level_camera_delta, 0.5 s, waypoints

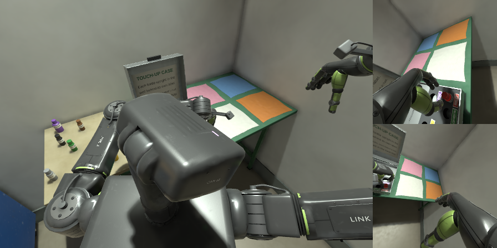R 397 300 441, 0 100 0, 1 0 100, 96, tips 15 -12 123, 21 106 124, 4 106 125, -13 107 122, -28 104 102. L 107 582 607, 3 100 2, -33 3 -94, 34, tips 15 -22 124, 24 -71 125, 6 -71 125, -10 -40 66, -21 -39 59. Base. Camera 1497, 0 68 73, 100 1 0

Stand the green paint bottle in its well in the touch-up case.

R499500500500500500500 L431470496500498500501t500500500i500499500m500499500r500500500l500500500 B500500500
